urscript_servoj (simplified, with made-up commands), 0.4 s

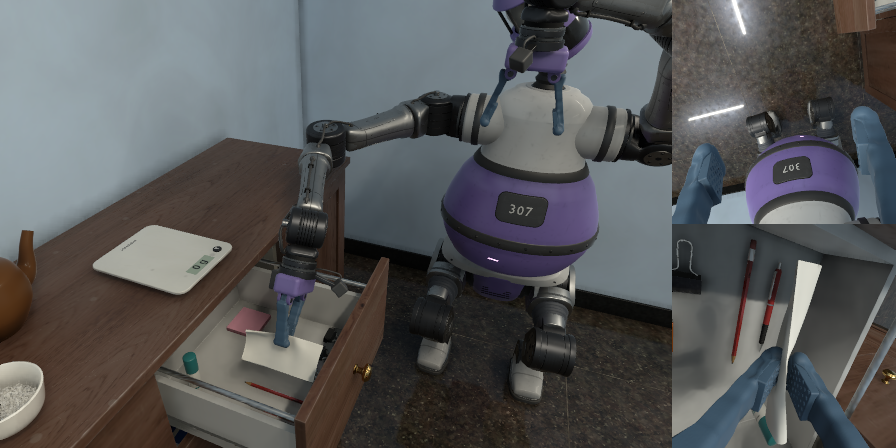R joints 85 42 -92 62 76 -54 -65, 722 -377 144, 53 0 -85, 85 0 53, 1. L joints 146 -10 -122 52 -24 100 -129, 442 -51 509, 0 0 -100, 0 -100 0, 100. Torso joints 24. Camera 1236 -69 753, -79 -32 -52, -37 93 0
right: servoj([1.4805, 0.7362, -1.6098, 1.0855, 1.3295, -0.9378, -1.1311])
right: rq_move(251)
left: servoj([2.5441, -0.1707, -2.1220, 0.9104, -0.4251, 1.7444, -2.2491])
left: rq_move(0)
set_torso([0.024])

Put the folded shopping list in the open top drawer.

right: servoj([1.3238, 0.7098, -1.6109, 1.0387, 1.2448, -0.7808, -1.0806])
right: rq_move(255)
left: servoj([2.5448, -0.1661, -2.1224, 0.9263, -0.4253, 1.7327, -2.2457])
set_torso([0.028])
